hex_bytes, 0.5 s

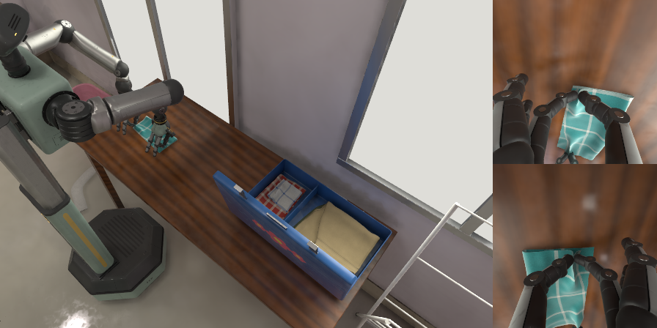R -421 1423 1189, -8 99 -12, -60 -15 -79, 0, tips 0 -11 145, 23 78 145, 0 6 147, -23 87 142. L -597 1421 1328, -2 99 -15, 60 14 79, 0, tips 0 14 144, 23 -78 145, 0 -2 146, -23 -77 145. Base. Camera 1452, 0 80 60, 100 0 0

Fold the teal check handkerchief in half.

80285083D800800800FFF8008008008008008008008008008008008007FF7AB84B800800800FFF800800800800800800800800800800800800800800800
